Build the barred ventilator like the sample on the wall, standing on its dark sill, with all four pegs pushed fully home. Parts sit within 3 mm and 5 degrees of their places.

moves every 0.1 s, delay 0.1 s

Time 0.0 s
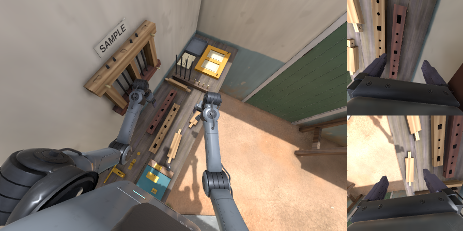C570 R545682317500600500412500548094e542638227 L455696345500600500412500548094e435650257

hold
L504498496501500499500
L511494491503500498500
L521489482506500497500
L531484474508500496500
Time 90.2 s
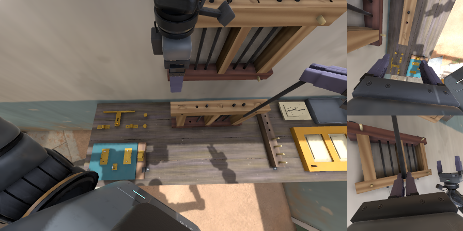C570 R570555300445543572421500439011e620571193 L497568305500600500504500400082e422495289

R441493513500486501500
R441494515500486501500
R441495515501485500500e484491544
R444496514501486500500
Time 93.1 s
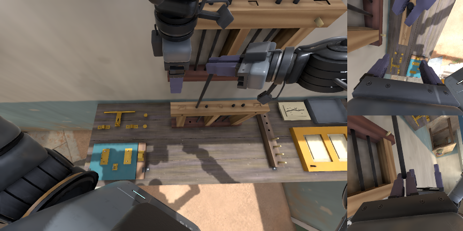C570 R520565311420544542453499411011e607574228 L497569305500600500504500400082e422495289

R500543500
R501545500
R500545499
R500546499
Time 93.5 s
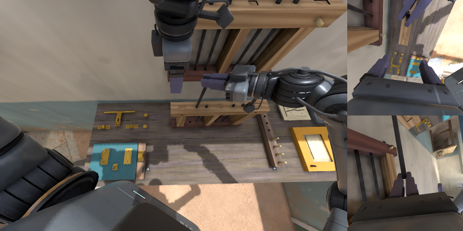C570 R520583311420544542454500411011e608584224 L497569305500600500504500400082e422495289

R501546500
R501546500
R500545500
R500541500e498514491
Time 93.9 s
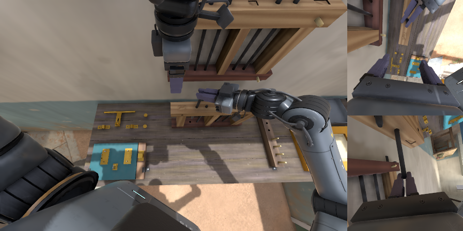C570 R520604311420544542454500411011e607595218 L497569305500600500504500400082e422495289

R500530500
R501518500
R501508500
hold
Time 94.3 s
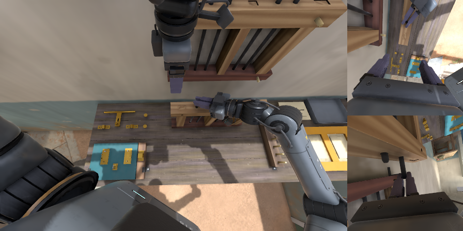C570 R520618311420544542453499411011e606600215 L497569305500600500504500400082e422495289

R500499500
hold
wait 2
R500500500501500500504
R500502499
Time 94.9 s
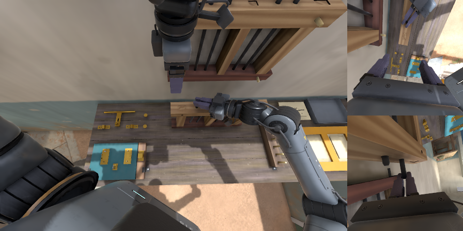C570 R520618311420544542453499411011e606600215 L497569305500600500504500400082e422495289

R501506499501500501500
R501510500
R500513500
R500513500
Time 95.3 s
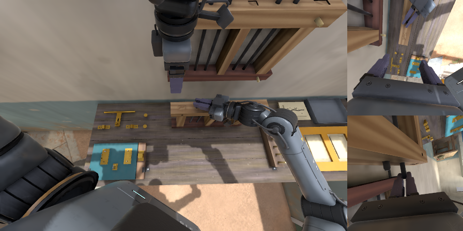C570 R520621311420543542454500411011e606602214 L497569305500600500504500400082e422495289

R500510500
R500508500500500500517
hold
hold
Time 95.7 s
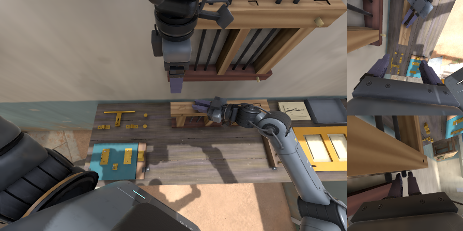C570 R520626311420543542454501411025e605604213 L497569305500600500504500400082e422495289

hold
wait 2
R503491498 L508508500
R507482495499501500500 L518518501
R515481486498504503500 L529528503
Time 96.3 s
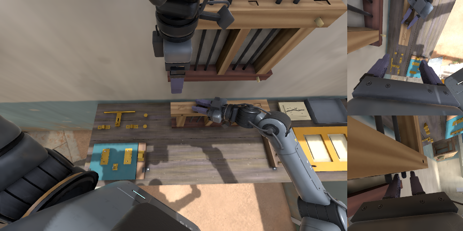C570 R520624311420543542454500411028e605603213 L498570305500600500504500400082e423496290

R522485474496507507500 L537536504500500500504
R530494462493511510500 L540541503
R535501456492514513500 L541541503500500499506
R536505454491515514500e512485422 L541541503
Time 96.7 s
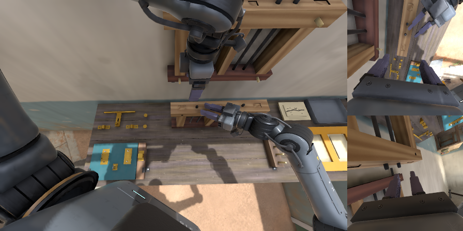C570 R530618300421539548444490417028e611602197 L513585307500600500504500400082e439501297

R538506457491515512500 L541542503
R543506467491515507500 L542541504
R547508478490514502503 L542541504
R553510491489514496500 L541541505501500500500
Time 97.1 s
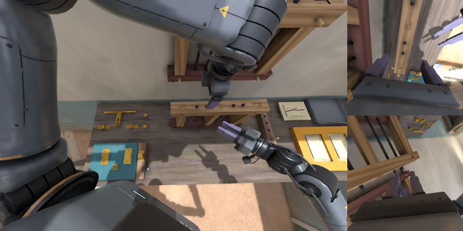C570 R547620282429534561430470435028e615591166 L531603308500600499504499400088e458512300

R559511501488515492504 L540539504
R562514506488516489500 L532531503
R562516507489516488505 L522522502
R559521505491517489500 L511511502
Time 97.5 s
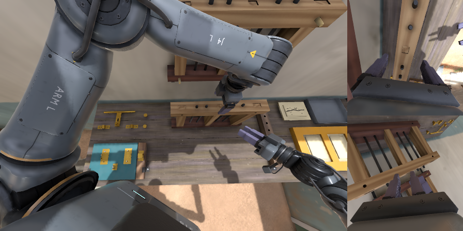C570 R573626281448552568414469459028e616581158 L548620310500600500504500400088e477525298

R557526501492517490500
R555532497494518492500
R554535495496519493500
R554536492497520493500
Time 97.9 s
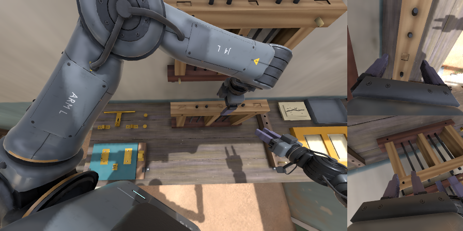C570 R599637282475566571403478486033e616580158 L551623310500600500504500400088e479527297

R554536492497520493500
R554537492497520493500
R553537492498520493500
R553536492498520493500
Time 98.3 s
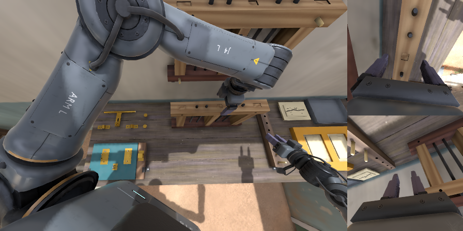C570 R623652279504570571402489517033e615583157 L551623310500600500504500400088e479527297

R551535491498519494500e498517510
R541528493498515495500
R529519495498511496500
R514511498499506498500
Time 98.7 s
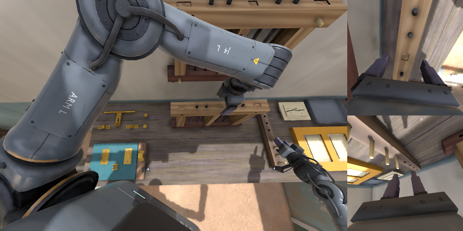C570 R645667275529571564410498543033e614590160 L551623310500600500504500400088e479527297

hold
R500501500
hold
R500501501 L500501500
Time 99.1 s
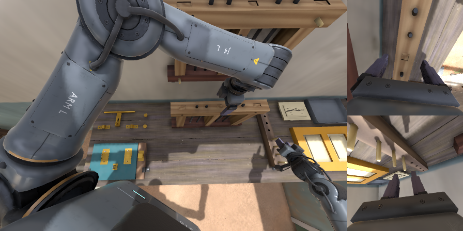C570 R648670274533571562412500547033e614592161 L551623310500600500504500400088e479527297

R503507507 L500506500
R506515513500501500500 L500513500
R508519517 L500521500500501500500
R509519518500500500467 L501526500
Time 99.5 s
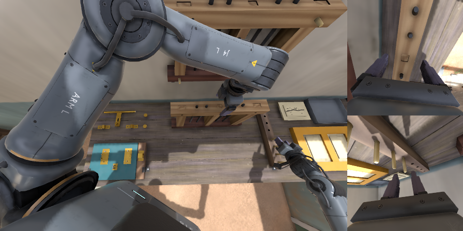C570 R650673277534571562412500548033e613596164 L551626310500600500504500400088e480529298

R507515514 L501526500
R504510508 L500521500500500500460
R502505504 L500515500500500500460
L501510500500500499460
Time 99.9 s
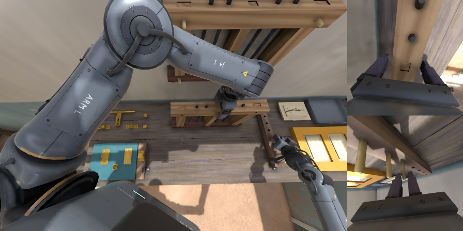C570 R653680283533571562412500548012e612602171 L551636310500600500503500400088e482535299

hold
hold
L500500500500500500460
L500500500500500500490
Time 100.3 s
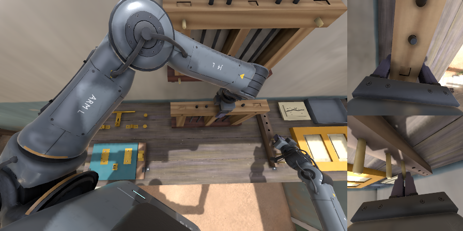C570 R653680284534571562412500548009e611603172 L551639310501600500503500400065e482537300

L500500500500500500490
L500500500500500500490
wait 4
R500494500
R500485500
R500474500 L500501500
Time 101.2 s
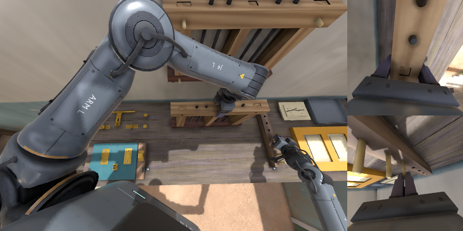C570 R653679283534571562412500548009e612602172 L551639310501600500503500400065e482537300

R498469500502500500500
R491469501508500500500
R483473501514500500500
R475477501520500501500
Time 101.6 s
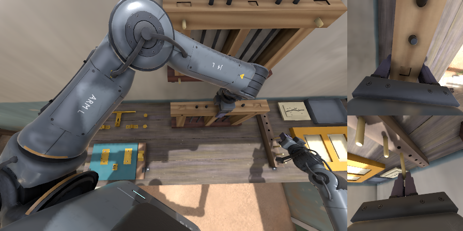C570 R651667284534568565412497548009e613597167 L551639310501600500503500400065e482537300

R469479502525499501500e496493476
R466480501528499500500
R466479500529500500500
R466479499529500501500
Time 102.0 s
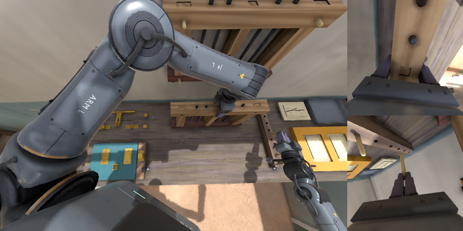C570 R639657284533542585412480543009e612594157 L551639310501600500503500400065e482537300

R466479498530500501500
R466480497529500500500
R466480496529500500500
R467479496529500500500
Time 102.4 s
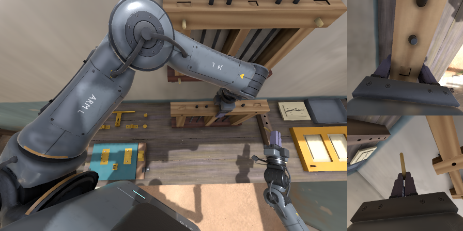C570 R624648284532503595413462531009e605606154 L551639310501600500503500400065e482537300

R466480495529500500500
R466480495529500500500e468542516
R467480495528500501500e467539521
R471483498524500501500
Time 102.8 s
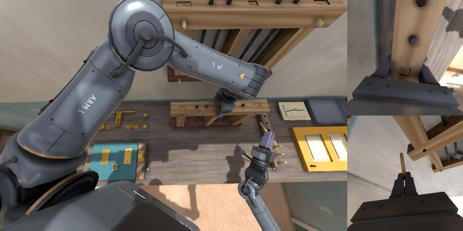C570 R609638281532463587413452511009e593623158 L551639310501600500503500400065e482537300

R477488500519500500500
R486492505512500500500
R494496509505500500500
R498498509
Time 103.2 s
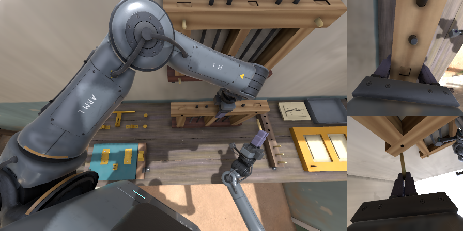C570 R599633281532440573414450497009e581635167 L551639310501600500504500400065e482537300

R500500506
R500501503500500500500
hold
hold
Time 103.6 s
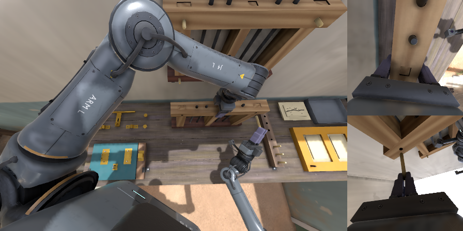C570 R599632284532439572413450497009e580636170 L551639310501600500504500400065e482537300

hold
R500500504501501500500
R500500508
R499499510
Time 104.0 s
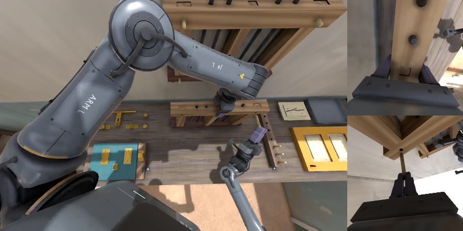C570 R598632286533438571413450497009e579637171 L551639310501600500504500400065e482537300

R500500509
R500500508
R500500507
R500500506
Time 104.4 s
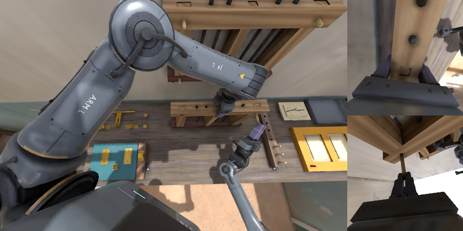C570 R598632289533438571413450497009e578638174 L551639310501600500504500400065e482537300

R500500504
R500500502
R500500501501500500500
hold
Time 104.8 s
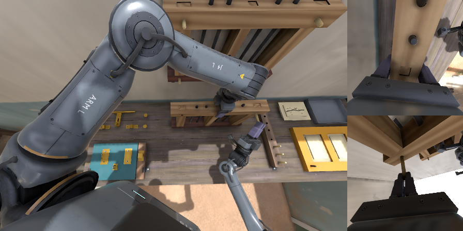C570 R598632291533438571413450497009e578638176 L551639310501600500504500400065e482537300

hold
R500500501
R500500504
R499500508
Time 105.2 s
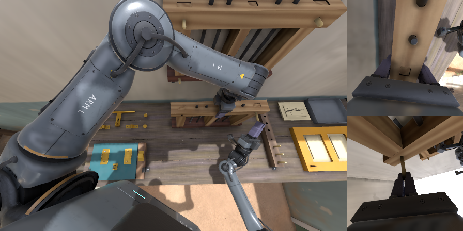C570 R598632292533438571413450496009e577639176 L551639310501600500504500400065e482537300

R499500511
R499500513
R500500514
R500500514
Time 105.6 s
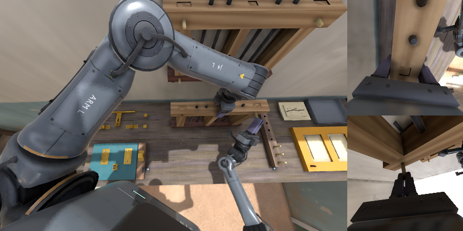C570 R598632297533437571413450496009e576640180 L551639310501600500504500400065e482537300

R499500512
R499500509
R500500506500500500515
hold
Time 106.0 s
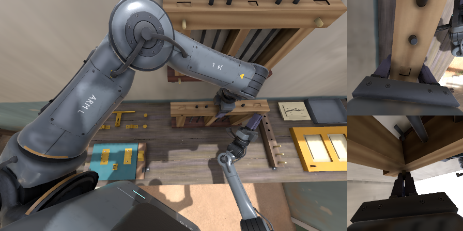C570 R598632301533437571413450496009e574640185 L551639310501600500504500400065e482537300

hold
hold
hold
hold
R499501492
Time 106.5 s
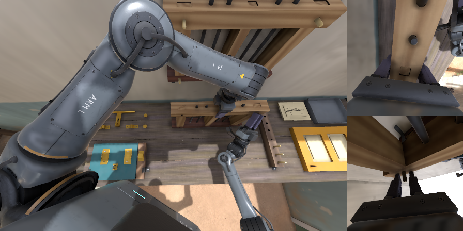C570 R598632302533437571413450496024e574640186 L551639310501600500504500400065e482537300

R499504483499500500500e506498486
R504509475495500500500
R510513471491501499500
R520519474484502498500
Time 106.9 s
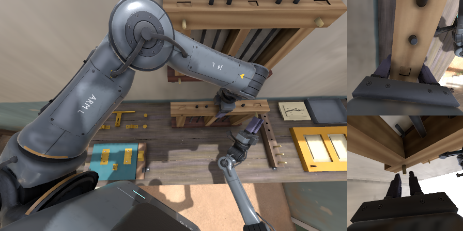C570 R598634295533440573413450498024e577639179 L551639310501600500504500400065e482537300

R528523479478502498504
R533524481475502498500
R533525481474502498508
R532526481474501497500e532458475
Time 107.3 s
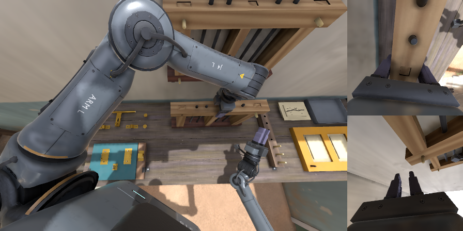C570 R610643285534463587412455515024e590628163 L551639310501600500504500400065e482537300

R533526480474501497503e530457480
R534526479474502498500e525458483
R532526479474503498500e521460487
R532525478474502498500
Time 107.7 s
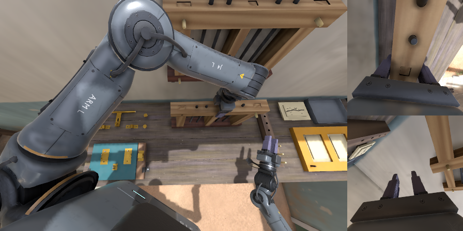C570 R624655276535498594411468533034e602609153 L551639310501600500504500400065e482537300

R533525478474502498500
R534525477475502497500
R531524478476502498500
R525519481480502499500
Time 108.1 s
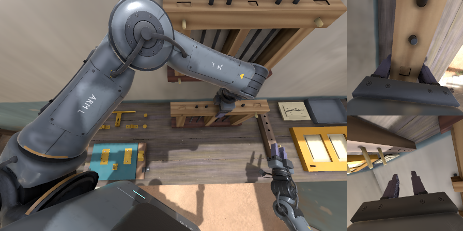C570 R639666267539532586411488545034e609594150 L551639310501600500504500400065e482537300

R517512487486501499500
R508507493492500499500
hold
hold
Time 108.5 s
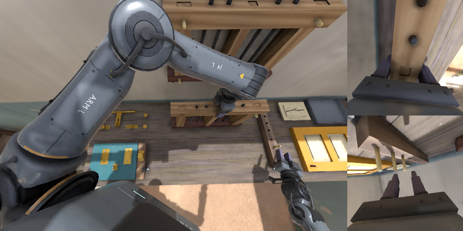C570 R647672261541550576412500548034e611588150 L551639310501600500504500400065e482537300

hold
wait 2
R499500501
hold
hold
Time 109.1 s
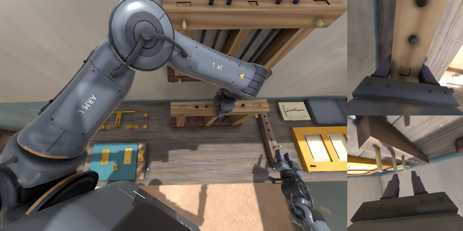C570 R647672261541550576412500548034e611588150 L551639310501600500504500400065e482537300

hold
R504506508500500501500
R509512516
R512514521
R512514520500501500466
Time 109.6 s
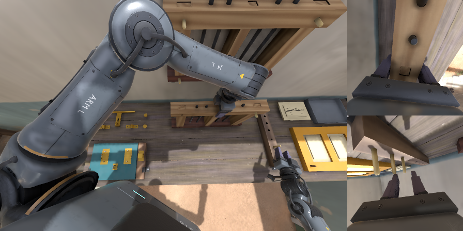C570 R649675265541550576412499548034e610593152 L551639310501600500504500400065e482537300

R509511516
R505509510
R503504505
hold
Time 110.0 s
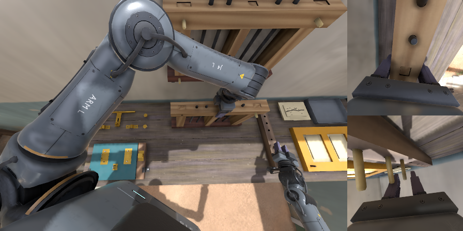C570 R653679272542550576412500548023e609601158 L551639310501600500504500400065e482537300

R499501499
hold
hold
R499494499
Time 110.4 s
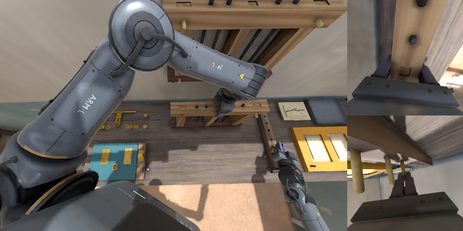C570 R654680272542550576412499548009e609602158 L551639310501600500504500400065e482537300

R499485500
R499474500
R496468500501498499500
R484469501505495496500
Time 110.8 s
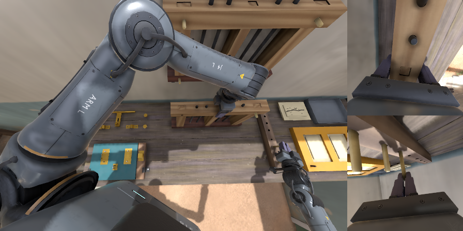C570 R653672272541550576412500548009e610597156 L551639310501600500504500400065e482537300

R469474503508492493500
R453480505512489489500
R442483506515486486500e495509495
R436485505516485485500
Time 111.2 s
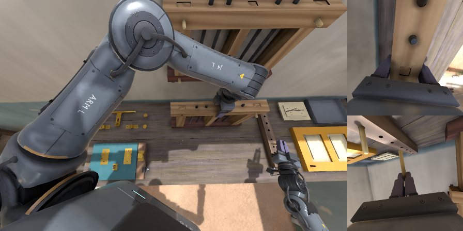C570 R637661274535534587407505536009e610592152 L551639310501600500504500400065e482537300

R436484505517485485500
R435484504517484485500
R434484504517484485500
R433485503517485485500
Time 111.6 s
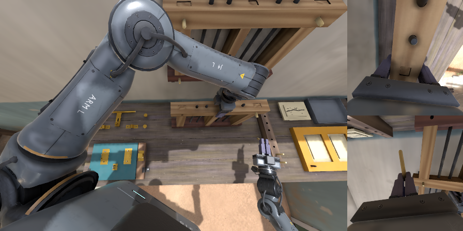C570 R609653275518505598403520516009e607600151 L551639310501600500504500400065e482537300

R433485503517485485500
R434485502516484485500
R434485502516484485500
R434486502516484485500e493517515
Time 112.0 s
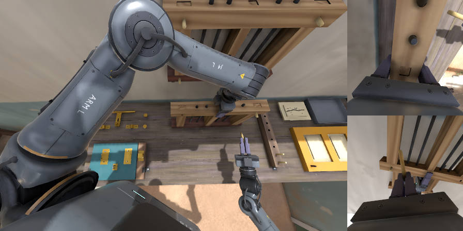C570 R579647276493479598408540502009e601611152 L551639310501600500504500400065e482537300

R433487501516484485500e496514518
R434487500516484485500
R434487500516484485500
R434488500516484484500
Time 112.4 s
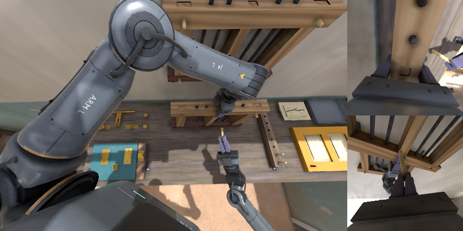C570 R550641276464461585420560494009e598618160 L551639310501600500504500400065e482537300

R434489499515485484500
R434489499515485485500
R436490499515484485500
R445492501513486487500e504500540
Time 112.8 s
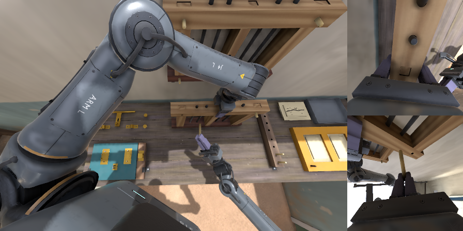C570 R521635276438454563437578495009e598622171 L551639310500600500504500400065e482537300

R457494503510489489500
R473497507506493493500
R488499510502497496500
R496500509
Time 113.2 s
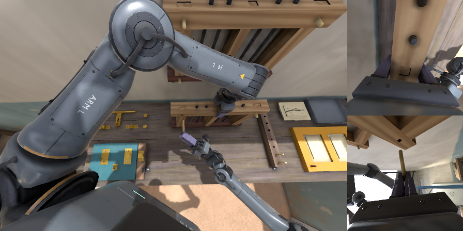C570 R505633278424455547448586498009e598623186 L551639310500600500504500400065e482537300

R499500507
hold
hold
hold
